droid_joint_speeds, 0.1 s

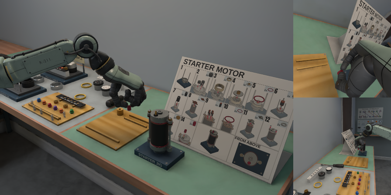R joints -23 9 96 -8 -68 12, 602 218 110, 2 0 -100, 98 20 1, 0, tips 22 41 129, 25 67 131, 8 54 76, -13 52 68. Torso joints 829. Base. Camera 764 -689 580, -10 90 -42, 99 11 -1

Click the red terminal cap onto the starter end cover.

[0.35, 0.22, 0.10, 0.23, -0.28, -0.38, 1.00, 0.000, 0.000, 0.000, 0.000, 0.000, 0.000, 0.000, 0.000, 0.000, 0.000, 0.000, 0.000, 0.000, 0.000, 0.000, 0.00]
